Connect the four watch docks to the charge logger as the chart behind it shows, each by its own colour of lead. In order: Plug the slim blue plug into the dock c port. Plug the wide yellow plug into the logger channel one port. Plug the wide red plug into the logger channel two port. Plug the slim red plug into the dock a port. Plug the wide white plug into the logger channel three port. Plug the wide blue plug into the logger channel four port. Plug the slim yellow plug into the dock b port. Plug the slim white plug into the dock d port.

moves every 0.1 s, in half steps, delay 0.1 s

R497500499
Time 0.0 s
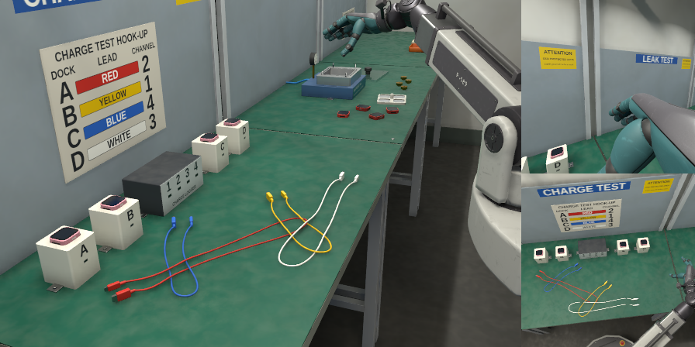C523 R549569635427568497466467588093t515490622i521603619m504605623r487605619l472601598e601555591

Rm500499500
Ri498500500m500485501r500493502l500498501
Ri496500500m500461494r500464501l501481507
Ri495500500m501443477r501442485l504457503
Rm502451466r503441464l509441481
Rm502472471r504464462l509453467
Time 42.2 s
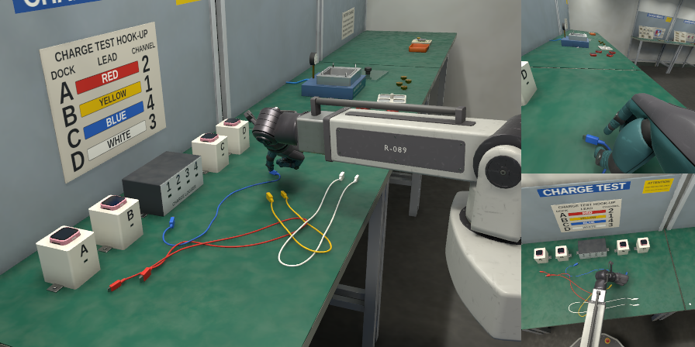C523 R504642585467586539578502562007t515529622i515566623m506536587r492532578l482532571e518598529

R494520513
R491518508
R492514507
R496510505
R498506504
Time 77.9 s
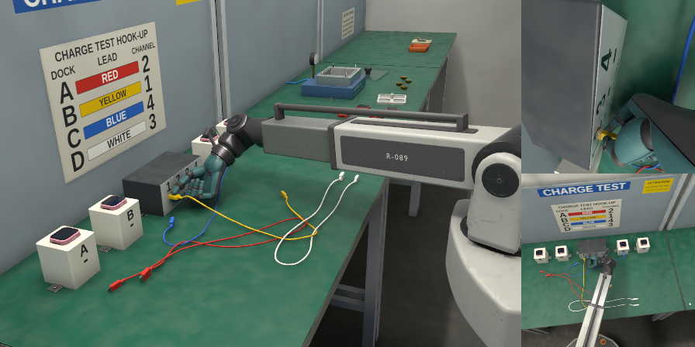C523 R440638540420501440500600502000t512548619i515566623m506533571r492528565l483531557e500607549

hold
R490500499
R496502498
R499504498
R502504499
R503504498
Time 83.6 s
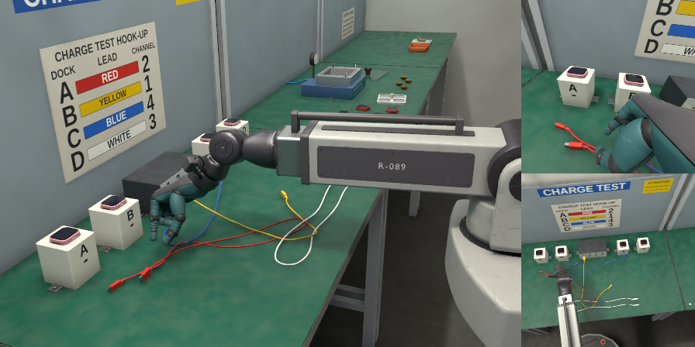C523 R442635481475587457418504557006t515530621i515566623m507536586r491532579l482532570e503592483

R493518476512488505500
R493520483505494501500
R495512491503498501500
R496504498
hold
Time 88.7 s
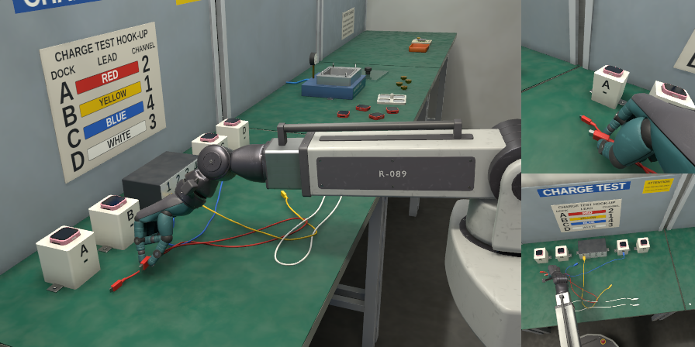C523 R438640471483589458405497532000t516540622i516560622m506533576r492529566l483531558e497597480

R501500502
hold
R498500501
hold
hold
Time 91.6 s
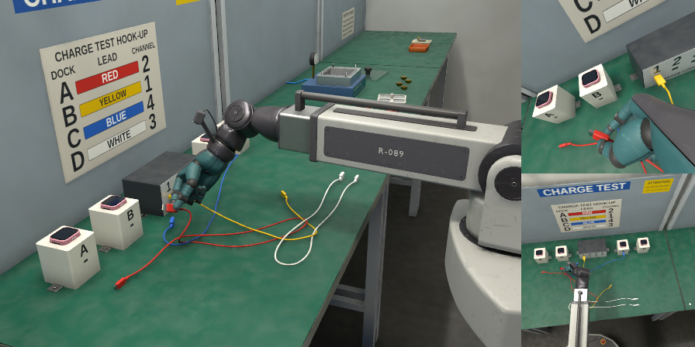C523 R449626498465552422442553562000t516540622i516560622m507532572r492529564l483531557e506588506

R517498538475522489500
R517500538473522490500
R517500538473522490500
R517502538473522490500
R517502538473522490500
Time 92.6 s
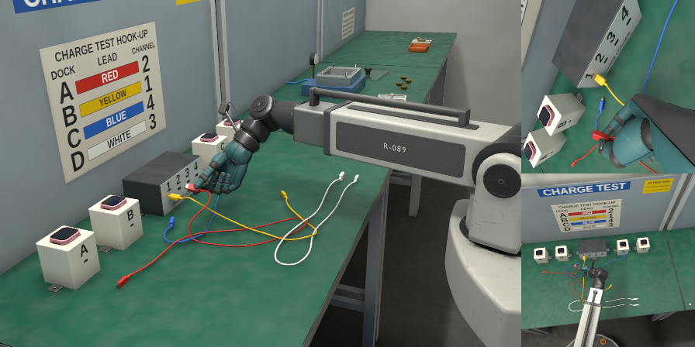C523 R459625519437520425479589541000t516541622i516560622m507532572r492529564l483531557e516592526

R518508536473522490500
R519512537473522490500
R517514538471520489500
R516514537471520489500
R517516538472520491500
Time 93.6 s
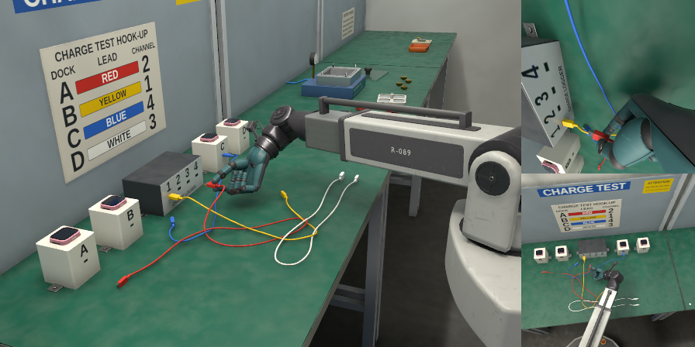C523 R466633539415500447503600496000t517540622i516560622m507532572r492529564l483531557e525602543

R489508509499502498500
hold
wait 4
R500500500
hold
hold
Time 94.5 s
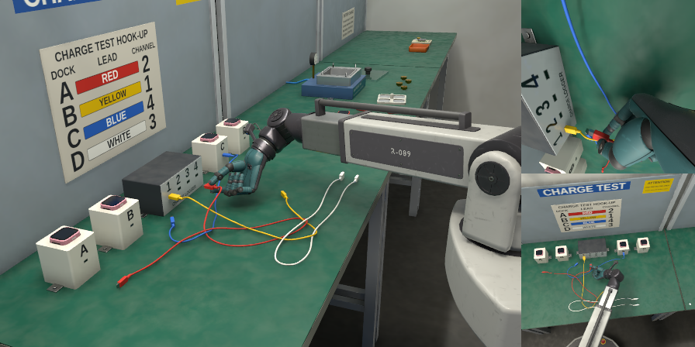C523 R465635540415500448504600495000t517540622i516560622m507532572r492529564l483531557e523604546

R481506506501498502500
R463512516502498503500
R455516521504498502500
R455516521504498502500
R460514518504498502500
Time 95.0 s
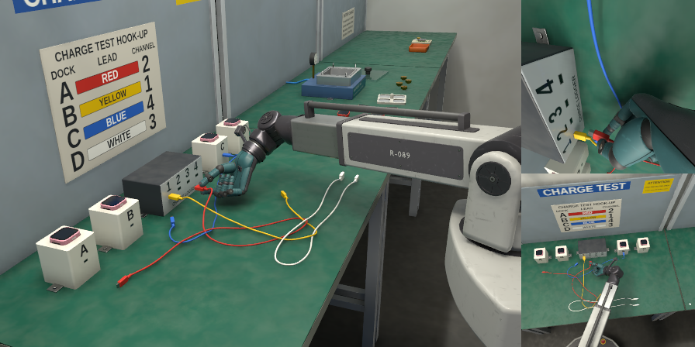C523 R457637544416500446502600497000t517540622i516560622m507532572r492529564l483531557e518606549

R470510512
R483504507503500501500
hold
hold
hold
hold
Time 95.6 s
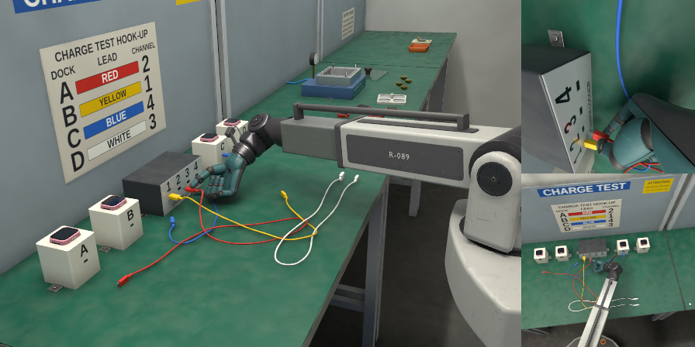C523 R452639546416500445500600499000t517540622i516560622m507532572r492529564l483531557e512608552

hold
R492504502500502500500
R489506504
R489506504500502500500
R490502503t499508497
R492500502
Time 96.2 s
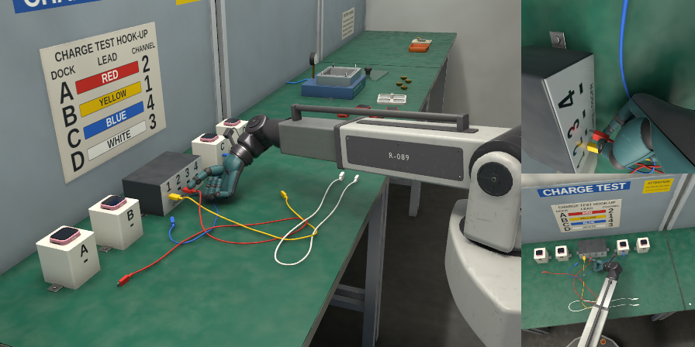C523 R450640547416500446500600499000t517540622i516560622m507532572r492529564l483531557e511609552

R496500500
R495500499
R495500499
R495500499500498500500
R496500500500496500500
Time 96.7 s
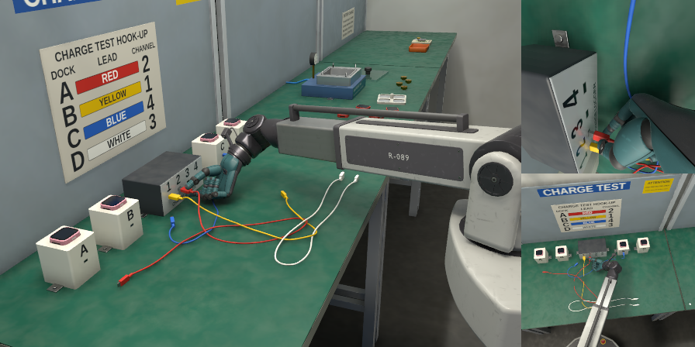C523 R449640547416500446500600499000t515541621i516560622m507532571r492529564l483531557e509609552

R495500503500490500500
R495500507500484500500
R494498513500480500500t501510496i501491498m500500499l501500500
R494498513500480500500t501512495i501489497
R495500507500486500500t502513495i502487497
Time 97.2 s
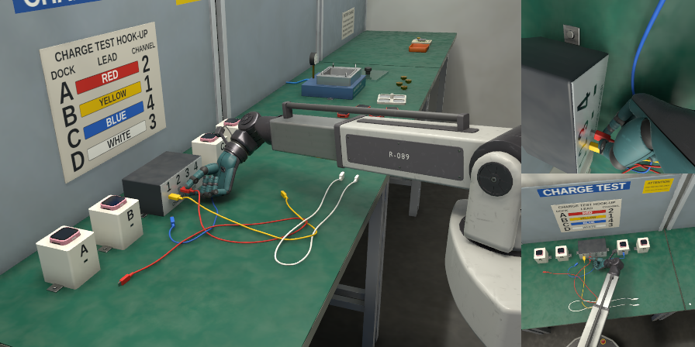C523 R449640548423500436501600499000t514542621i516561622m507532571r492529564l483531557e506609558

Rt503514494i503485496
Rt503516493i503483495
Rt503518492i503481494m500500499
Rt503521490i503478492
R496500500t504525487i504473489
R493500500500502500500t505526486i505472489
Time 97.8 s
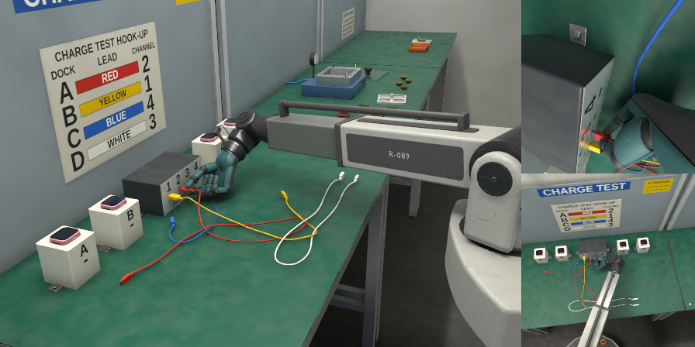C523 R449640549426500433501600499000t514542621i516561622m507533571r492529564l483531557e504609561

R491500501502504499500
R492500502505504497500
R490498503510502497500
R490496503508500498500
R489496501
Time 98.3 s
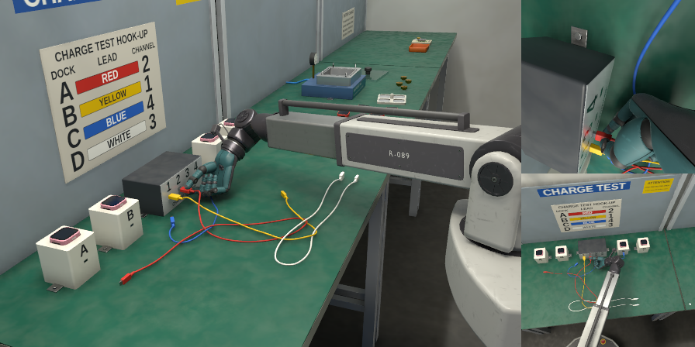C523 R448640549425503434503600502000t513544621i516561622m507533570r492529564l483531557e503608560

R487496501498500501500
R487498501493502504500
R487502501490502506500
R485502502491500505500
R486502503
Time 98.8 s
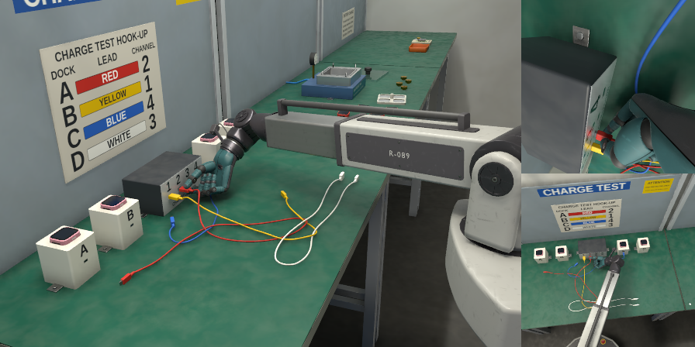C523 R447639549425500434502600499000t512544620i516561622m507533570r492529564l483531557e502609561

R486498503503502501500
R485494502506502499500
R489496501506500499500
hold
R489498501
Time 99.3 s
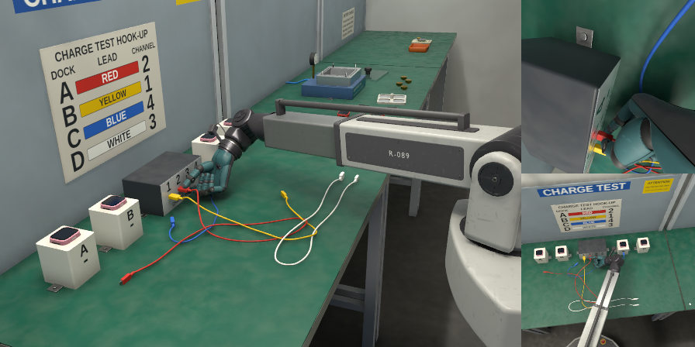C523 R446639550425502434502600500000t512544620i516561622m506533570r492529564l483531557e501608561

hold
hold
R495500499
R499500498
R501502497
R502502496
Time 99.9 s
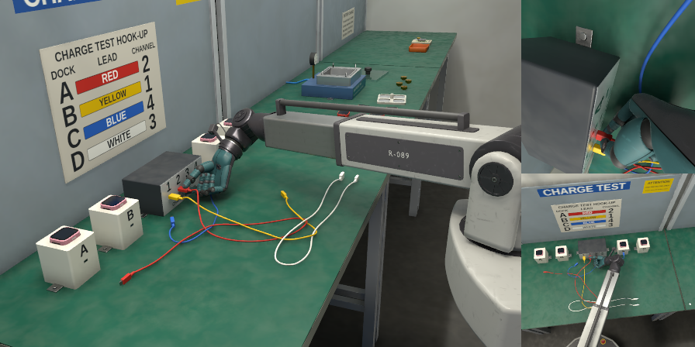C523 R446639549425502434502600500000t513544620i516561622m506533570r492529564l483531557e502608561

R503502498
R503502498t505522489i504475491
Rt505524487i504473489
Rt505526486i505472488
hold
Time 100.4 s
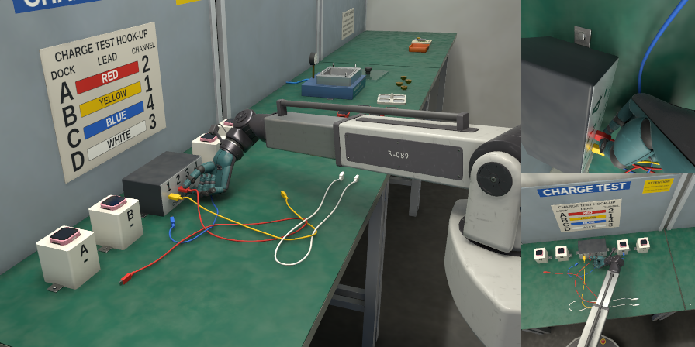C523 R447640549425502434502600501000t514543621i517560622m507533570r492529564l483531557e502608561

hold
Ri505472489
R502500499t504517491i503480493m500500503r499500502l500500502
Rt502499498i501495499m500501507r499500503l500500509
Rt501486501i499506501m500501512r499501510l500501509
Rt501484501i498508501m500503512r500501506l500501510
R500500500t500486501i498509501m500503508r500501503l500501507
Rt500495500i499504500m500502505r500501503
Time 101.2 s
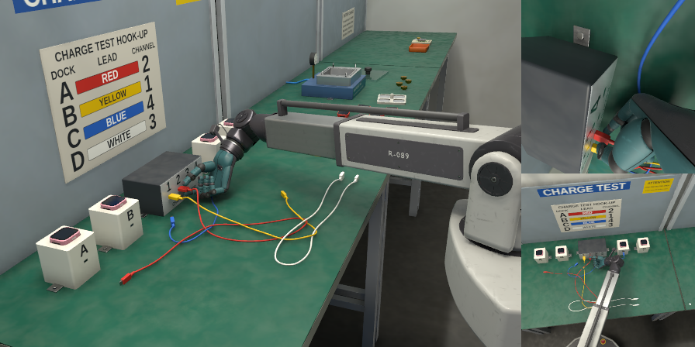C523 R447640549425502434502600501003t515532622i516565623m507534582r492530574l482531566e503608561

Ri500501500r499501503
Ri500499500r499501503l500501502
hold
R501500502t500501500i500499500
R515496510i500497500
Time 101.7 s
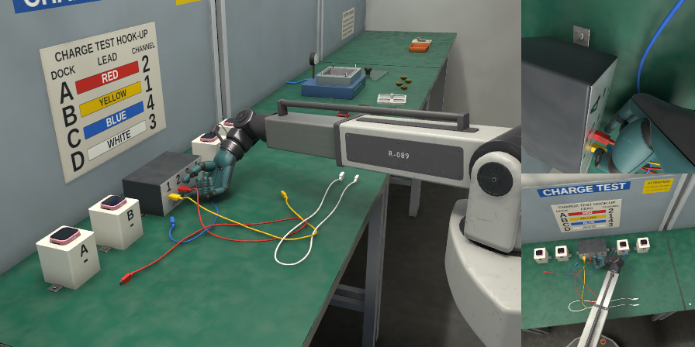C523 R447640549425502434502600501011t515527622i515569623m507536587r491532578l481532570e503608561

R532490519t500507499i501491499m500500498r500499498l501500499
R550470520t500502501i500499500m499500500r500500499l501500500
R559454510501500502500t500505499i501494499m500500499r500500499l501500500
R542450485508496502500t500498501i500503501m500500501r500500501l501500501
R517458461518490503500
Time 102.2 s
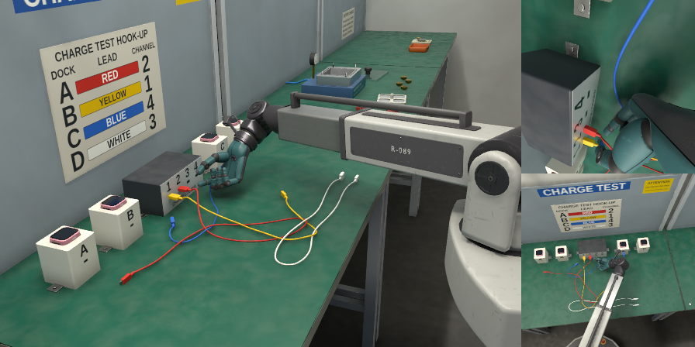C523 R458634553425502434501600501004t515531622i516563622m506536586r491532578l482532570e512603563

R493474448526484506500
R481490446529482506500r500500499
R477496448530482508500
R477496448530482508500
R477498448530482508500
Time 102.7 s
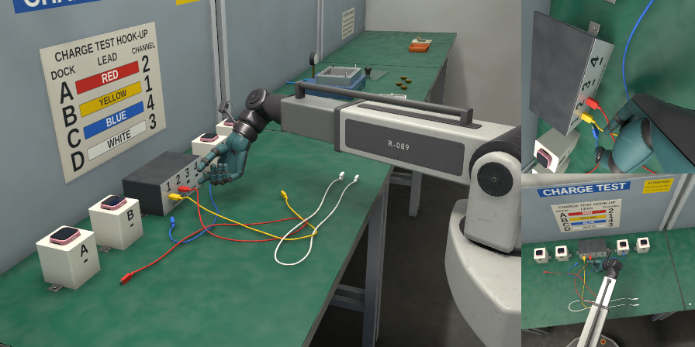C523 R457628540434515426494597524007t515529622i516566623m506536587r491532578l482532570e511594549

R478498450530482508500
R478498450528482509500
R478498450528480509500
R480500449529480506500
R481502451529480506500
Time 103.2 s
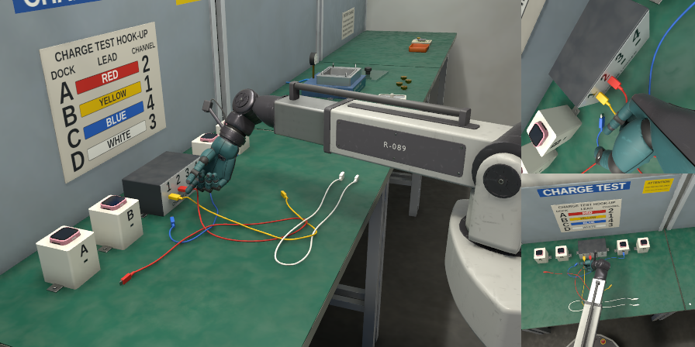C523 R452628526446532422480585548007t515529622i516566623m506536587r491532578l482532570e506590533

R479502452528480509500
R479502452528480509500
R479502452528480509500
R479502452528480509500
R481504451528480509500
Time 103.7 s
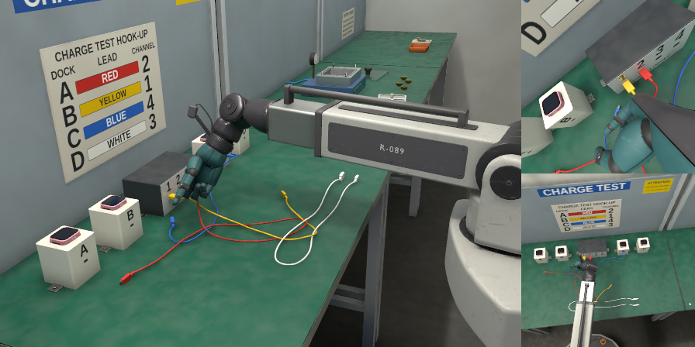C523 R447629512458550424463567564007t515529622i516566623m506536587r491532578l482532570e502588518

R482506453527478507500
R480506454526478508500
R480506454527480510500
R482506453527480510500
R482506453527478510500
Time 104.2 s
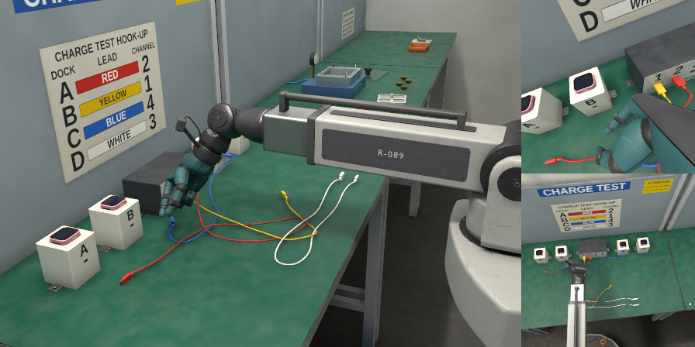C523 R442631499468566432444545570007t515529622i516566623m506536587r491532578l482532570e498588503

R482508453528478509500
R483510454528478509500
R483510454527478510500
R483510454525480511500
R483510454527480510500
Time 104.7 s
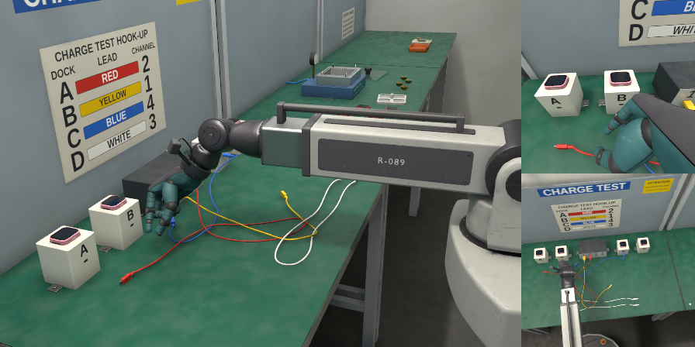C523 R438633487475580446427521565007t515529622i516566623m506536587r491532578l482532570e496590489

R483510454527478510500
R483510459524480509500
R486514467518484508500
R490518474513490506500
R492520482506494503500
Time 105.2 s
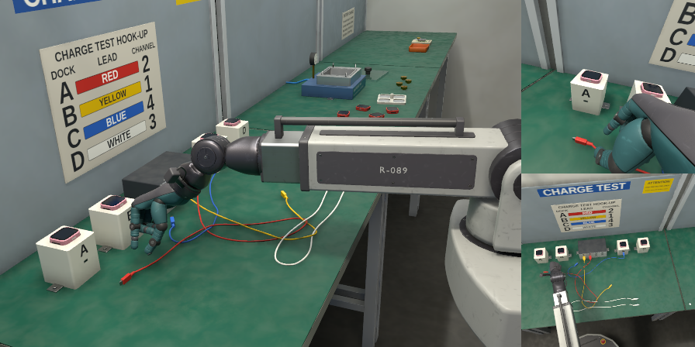C523 R434637475476589461415500553007t515529622i516566623m506536587r491532578l482532570e495593477

R494512490
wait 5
R499500503
hold
hold
hold
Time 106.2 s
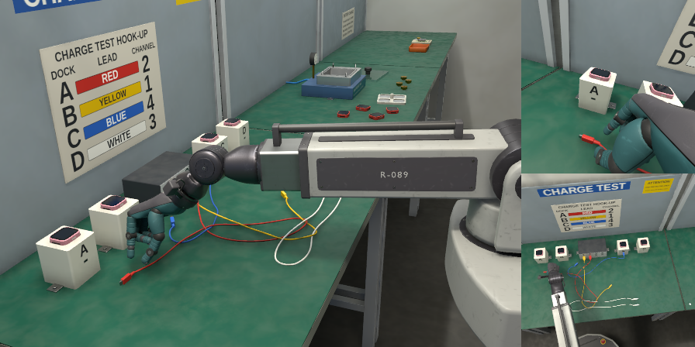C523 R432639473476590463414497550007t515529622i516566623m506536587r491532578l482532570e494596475

R494508497501496502500
R487514494501494502500
R483516491500492500500
R485516490500492500500
R490518490
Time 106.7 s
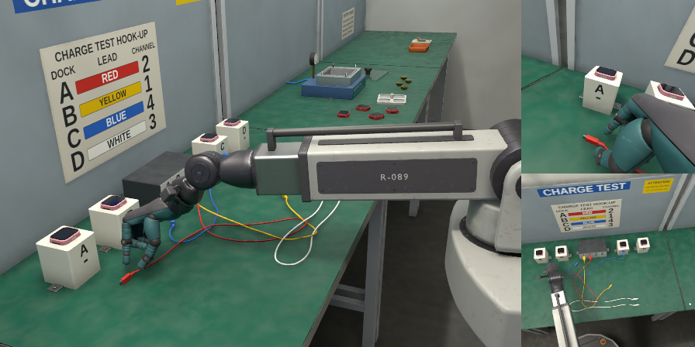C523 R430642471477590462411497546007t515529622i516566623m506536587r491532578l482532570e492598475

R493520492
R494520494
R495516496
R496510498
R496506498
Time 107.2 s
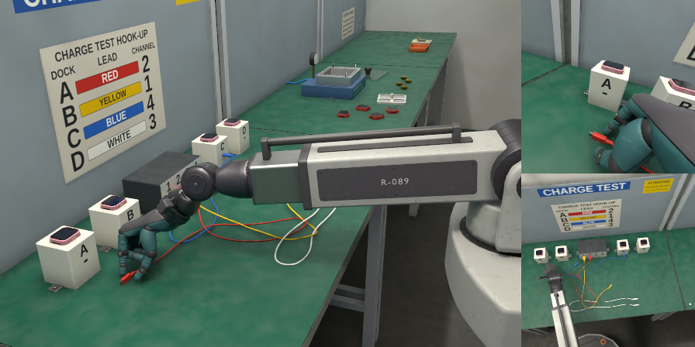C523 R428647469477590462411497545007t515529622i516566623m506536587r491532578l482532570e490602474

hold
R497506499
Rt499499500
hold
Rt499501500i500498500
R497504499t499504500i500495499
R497502499
Rt500504500
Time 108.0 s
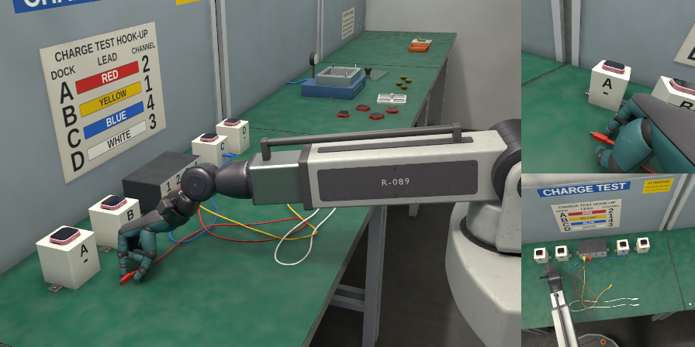C523 R428647469478590462411497545003t515531622i516562622m506536587r491532578l482532570e490602473

Rt500504500i500502500
Rt500504500
Rt499504500i499503501
Rt499504500i499503501
Rt499504500i500501500
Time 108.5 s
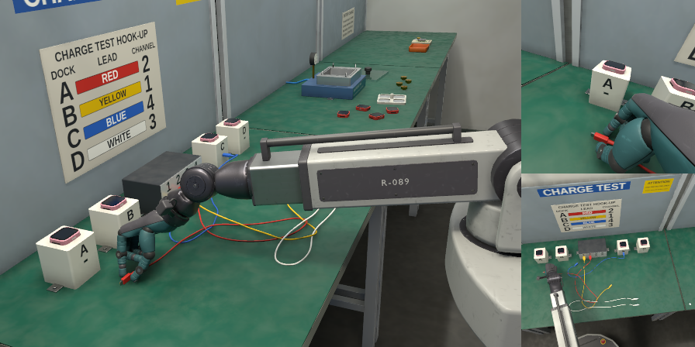C523 R428647468478590462411497545000t516536622i515564622m506536587r491532578l482532570e490602473

Rt499504500i500498500
Rt499504500
Rt499504500i500499500
R499504503t499505500i501498500
Ri501496499
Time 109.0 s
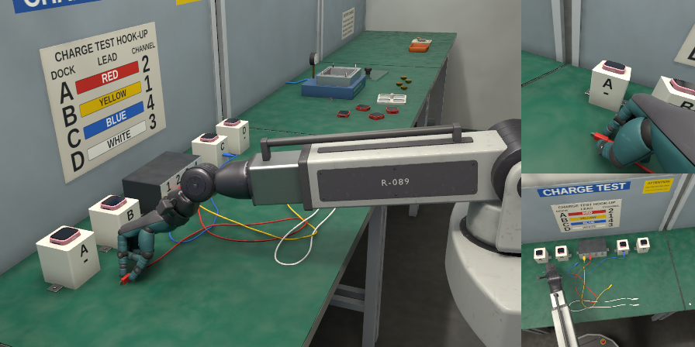C523 R428647468477590462411497545000t516539623i516563622m506536587r491532578l482532570e490602473

Ri500495499
Rt498502499i499500500
Rt499509496i501496499m500499498r500499498l500500499
Rt500515493i502489497m500498496r500499496l501500497
R497502502t500520491i503483495m500498496l502499496
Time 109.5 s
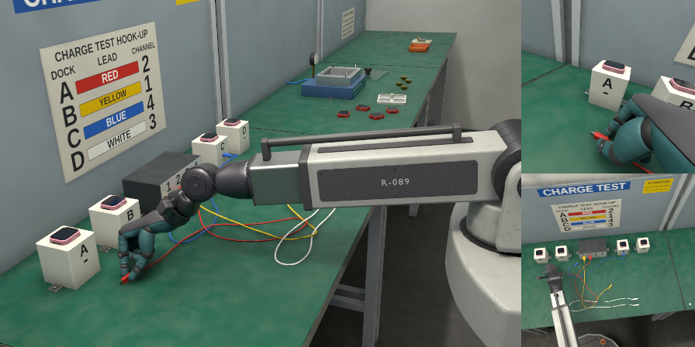C523 R428647469478590462411497545000t517542622i516560622m506537587r491531578l482532570e490602473

R498496501t500518491m500498496r500499496l502500496
R498488501t500515493i502486496m500498496r500499496l502500496
R498478501t499509496i501492498m500498496r500499496l501500496
R498472501t498507497i500494498m501498496r500499496l501499496
R500472500t499507497m501498496r500499496l501499496
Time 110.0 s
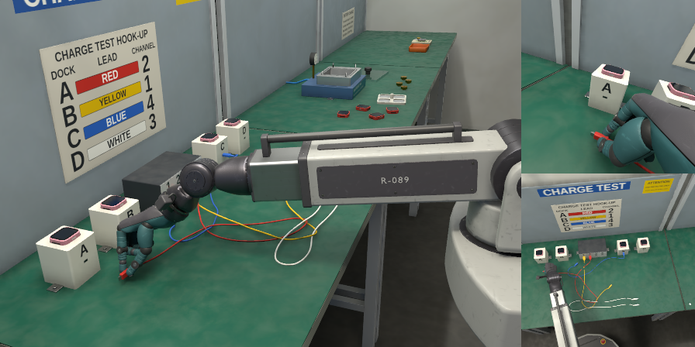C523 R428644469477590462411496545000t517542622i517560622m506535583r491530572l483531563e490600473

R501476502m501498496r500499496
R499486503i501494499m500498496r500499496l500500498
Rr500500496
hold
Rt499509497i501492498m501499496r500500497l500501500
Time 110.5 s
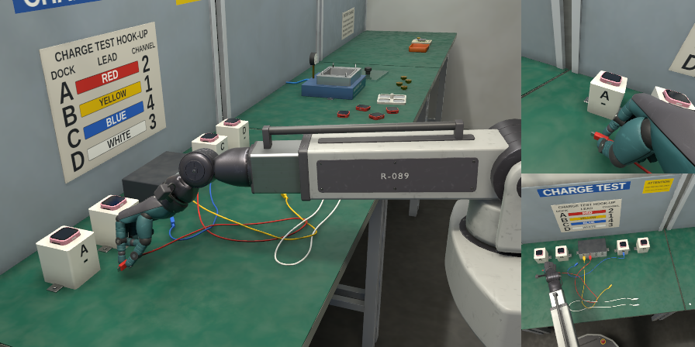C523 R428640469477590462411497545000t517542622i516560622m506534582r492529567l483530558e490596473

R500500500
R500494500495504499500m500499496r500500497
R500488500487508498500
R500484500480514498500
R502480499476518498500t500509497m501499496r500501498
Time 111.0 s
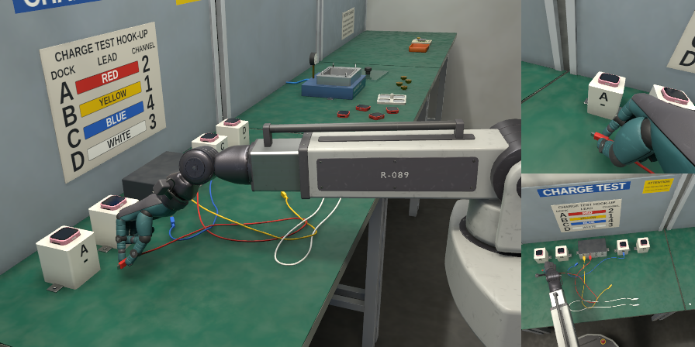C523 R428638468477587457413500549000t516542622i516560622m506534579r492529565l483531557e490595474

R503476501473520497500
R503476501470520496500
R502480499469520495500m500499496
R503482498469520495500l501500500
R503482498470520496500m500499496
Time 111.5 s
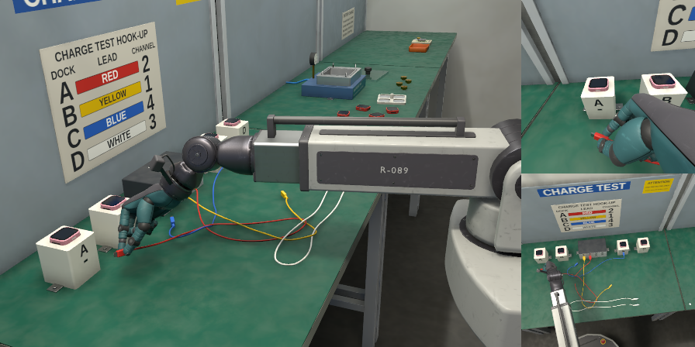C523 R429631467470574440424519562000t516542622i516560622m507534577r492529565l483531557e491592476

R503484498472522495500m500499496
R503486498471522494500m500499496
R503488498469520495500
R503490498469520495500
R502492496470520492500
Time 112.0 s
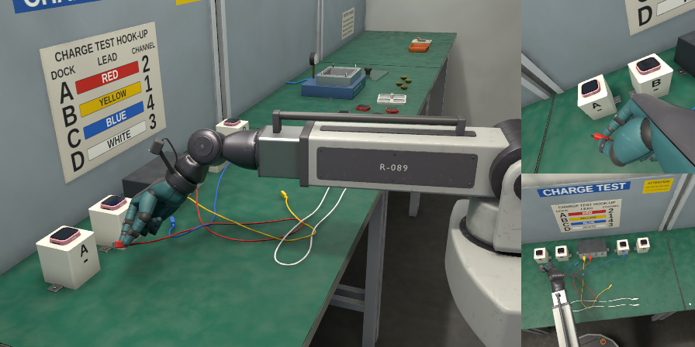C523 R430627466459557429439541568000t516542622i516560622m506533572r492529565l483531557e494590477

R502494496470520492500
R503496498471520494500
R503498498470520492500
R503500498472520491500
R504502495472520491500t502508497
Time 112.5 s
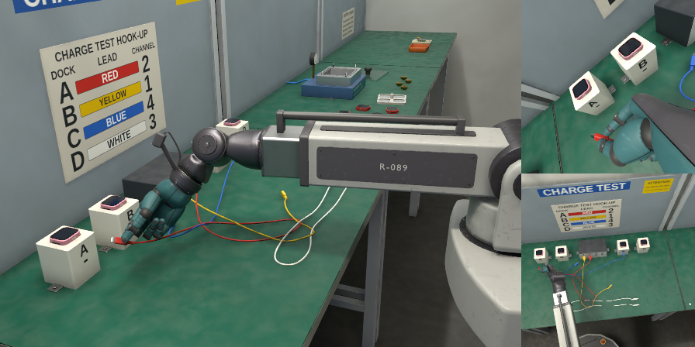C523 R431625464448539424456564563000t516542622i516560622m506533572r492529565l483531557e495590478

R504504495472520491500
R502506496470522492500t500509496i501493498
R502508496470520492500
R504510495471520489500
R504512495471520489500
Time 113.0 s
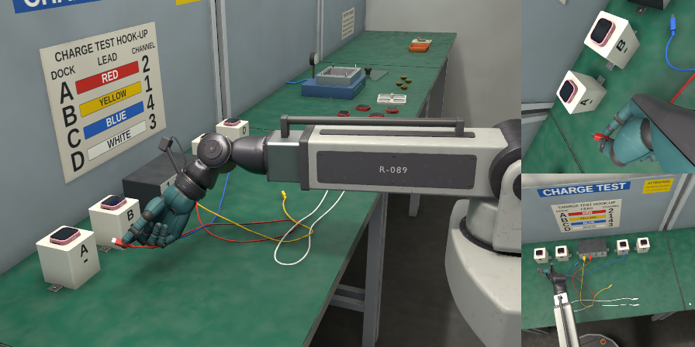C523 R431626463436523427473583549000t515543622i516561622m506533572r492529565l483531557e498593478

R504514495471520489500
R504516495471520489500
R503516494471518489500
R503518494471518489500
R504520495472520488500
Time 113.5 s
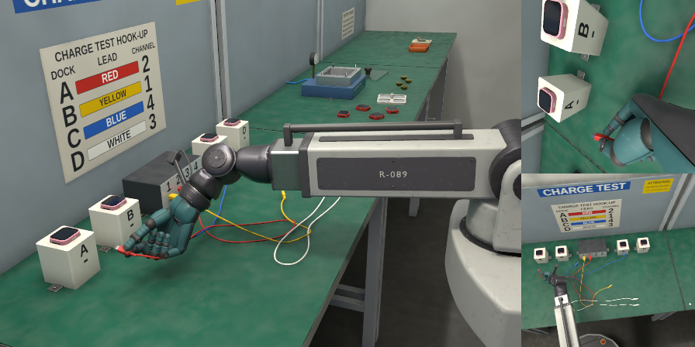C523 R432629461424510436489596527000t515543622i516561622m506533572r492529565l483531557e499597477

R504520495472518488500
R500520496475516489500
R495518499478514490500
R486512503484510493500
R482508508
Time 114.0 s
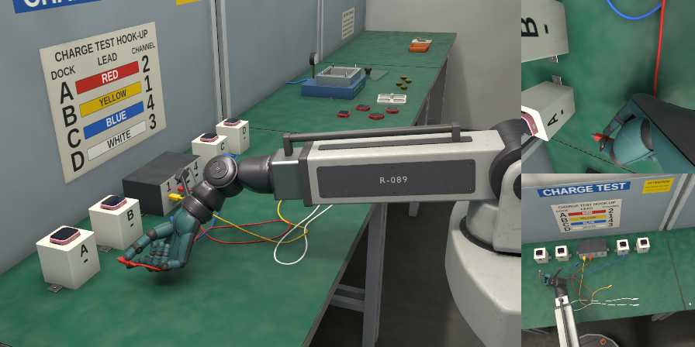C523 R432634461415504447502600505000t515543622i516561622m506533572r492529565l483531557e500602477

R485504506497502499500
hold
hold
hold
hold
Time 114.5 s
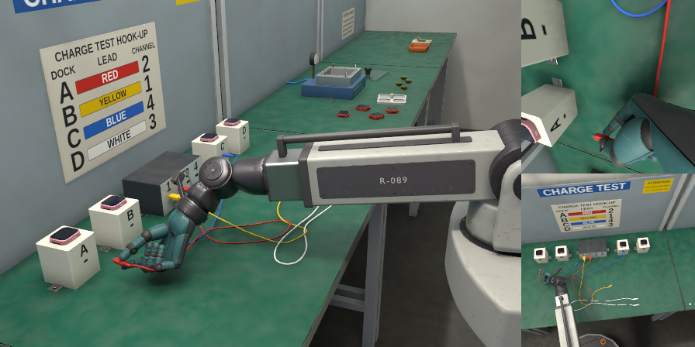C523 R430635462415503448502600503000t515543622i516561622m506533572r492529565l483531557e497603478

hold
hold
hold
hold
R497502502
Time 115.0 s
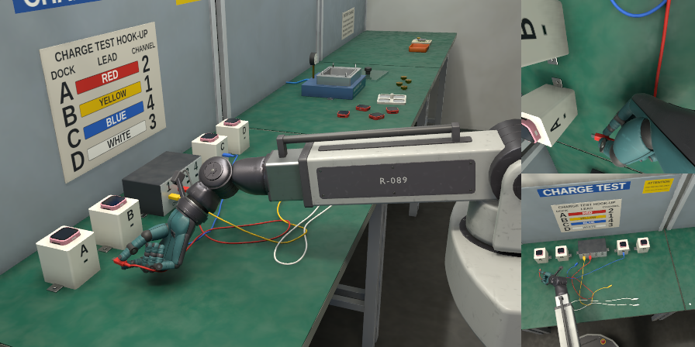C523 R430635462415503448502600503000t515543622i516561622m506533572r492529565l483531557e497603478

R483506507498504497500
R468510516497510495500
R456514520496512493500
R454514520496512493500
R461512516497512495500
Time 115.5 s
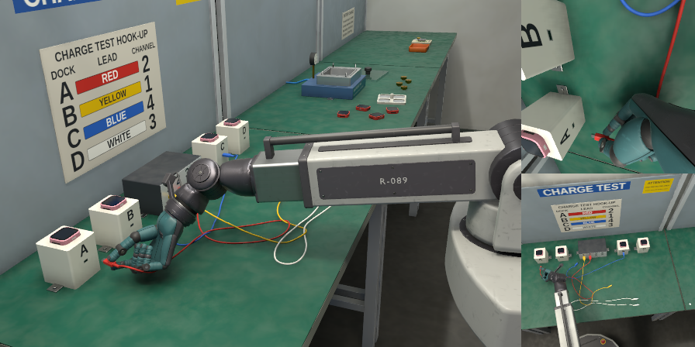C523 R422637465412506453506600500000t515543622i516561622m506533572r492529565l483531557e491604479

R473510513497508495500
R486504508498504497500m501499499
R495500503
hold
Rm500500499
hold
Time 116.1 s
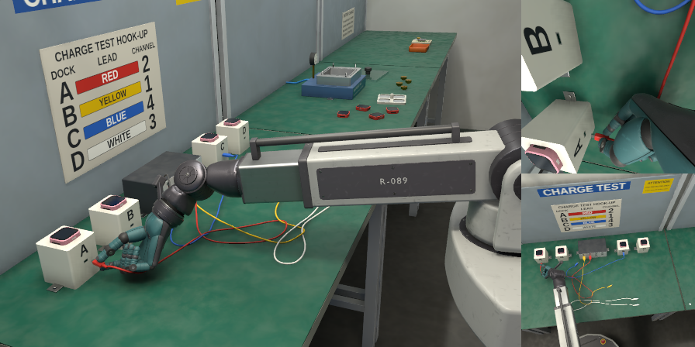C523 R417639467410508458509600498000t515543622i516561622m507533572r492529565l483531557e485604480

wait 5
R497504502
R493506504498500501500
R490504503
R489500504
R491500505
